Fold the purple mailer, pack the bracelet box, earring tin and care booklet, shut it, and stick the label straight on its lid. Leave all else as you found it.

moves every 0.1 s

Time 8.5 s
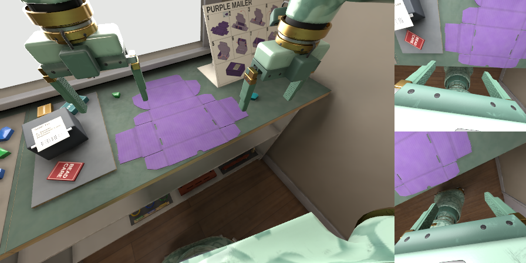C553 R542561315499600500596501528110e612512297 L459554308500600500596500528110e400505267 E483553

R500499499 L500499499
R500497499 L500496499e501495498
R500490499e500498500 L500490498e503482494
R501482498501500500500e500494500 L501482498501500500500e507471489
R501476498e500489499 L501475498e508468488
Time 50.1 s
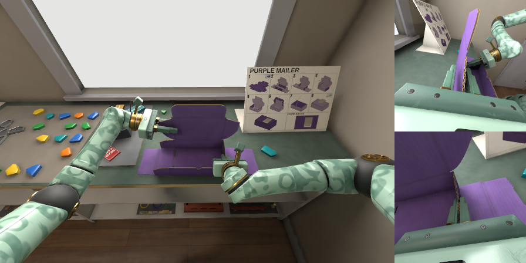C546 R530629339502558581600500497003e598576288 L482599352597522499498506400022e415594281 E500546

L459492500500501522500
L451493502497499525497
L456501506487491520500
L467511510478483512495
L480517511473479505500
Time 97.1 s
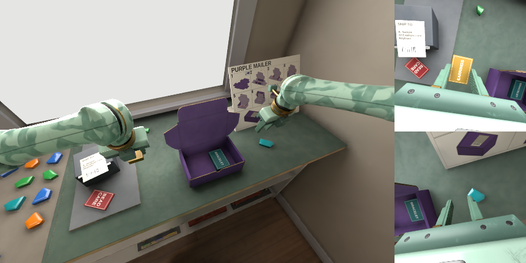C546 R568608357492597525594500533034e614539286 L454601320487594532593501536044e392561287 E500546

L566500488500502499500
L565507501
L563512512
L561515519500501499500
L558517522
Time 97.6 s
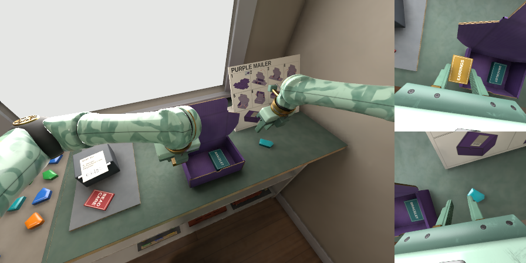C546 R568608357492597525594500533034e614539286 L488605322487594532594501535044e423560303 E500546

L549528519500501499500
L536539513e534537491
L519545507e518541485
L506545502501501499500e506538482
L500539499e501529484
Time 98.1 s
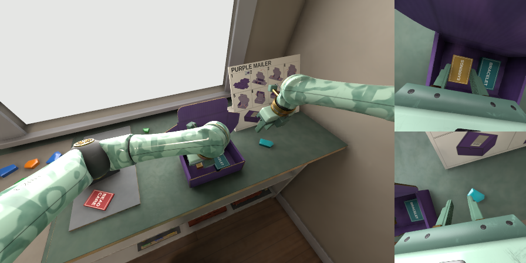C546 R568608357492597525594500533034e614539286 L504625329488594532594501533044e439577298 E500546

L499529498
L499516499
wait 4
L500501500
hold
hold
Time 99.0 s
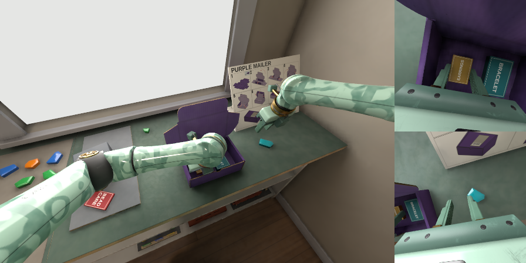C546 R568608357491596525594500533034e614539286 L504633329488594532594500533044e439582296 E500546

L500501500500500500510
hold
L500501499500500499500
hold
L500497500
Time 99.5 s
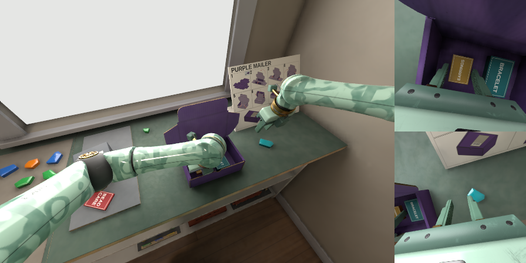C546 R568608357491597525594500533034e614539286 L504633329489594532594500533054e439582296 E500546

L500485500
L498471499500500500503
L492460497499501500500
L483455494498503500506
L465468488496506500500
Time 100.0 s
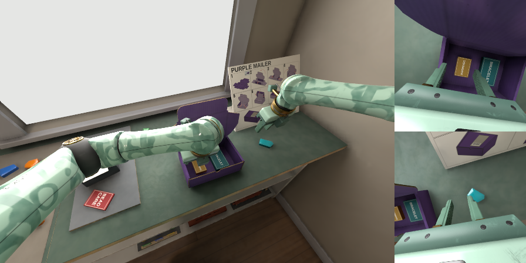C546 R568608357491596525594500533034e614539286 L500617327490594531595500531063e434574300 E500546

L449484482494509500507
L441493479493510500500e439498484
L440496478493511500507e439501476
L439497478492511500500e440499470
L440498478492510501507e443496465
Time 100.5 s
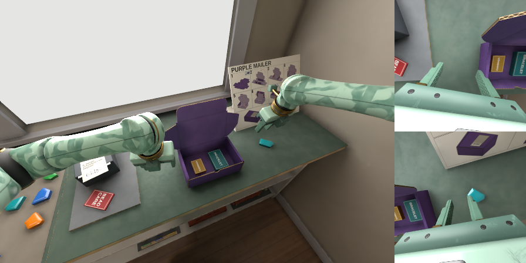C546 R568608357491597525594500533034e614539286 L467612316497598520599501510084e402571291 E500546

L439498478492511501500e445493459
L439498477492511500508e448490454
L439498477493511500500e452486450
L439498478493510501507
L440498478492510501500
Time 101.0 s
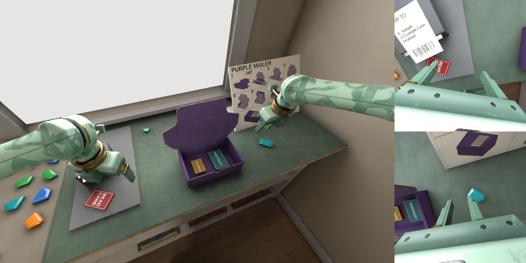C546 R568608357491596525594500534034e614539286 L434610304499600508600501490099e375565266 E500546

L442499479493510500503
L453506482494508500500
L467515487496506500500
L483521494
L495522498499501501500
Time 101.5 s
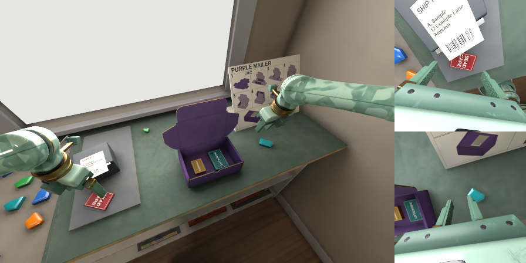C546 R568608357491596525594500533034e614539286 L416616298501600500598499479102e365554247 E500546

L500514499
hold
hold
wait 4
L500499500
hold
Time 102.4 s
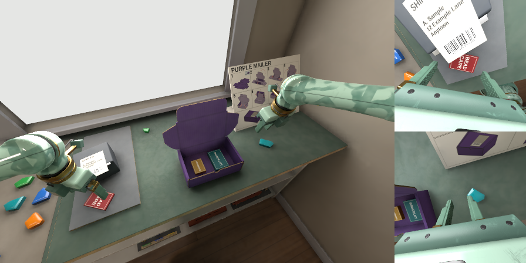C546 R568608357492597525594500533034e614539286 L416620298500600500598500479102e365555247 E500546

hold
hold
L505513498500500500508
L508527498
L506531498
L502526499501500500479
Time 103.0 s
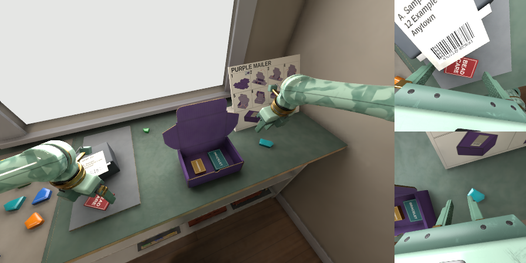C546 R568608357492597525594500533034e614539286 L418627298500600499598500479110e367561249 E500546

L501515499
hold
hold
L499499500500500500486
hold
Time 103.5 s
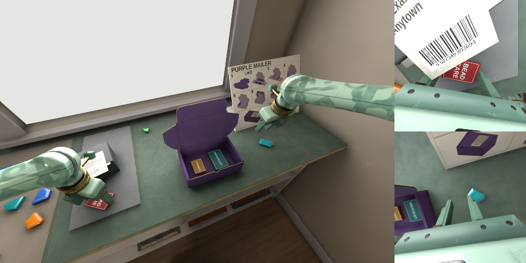C546 R568608357492597525594500533034e614539286 L418633297500600500598500479079e367562248 E500546

hold
hold
L501485500500500500495
L504471500
L519466503500498500500
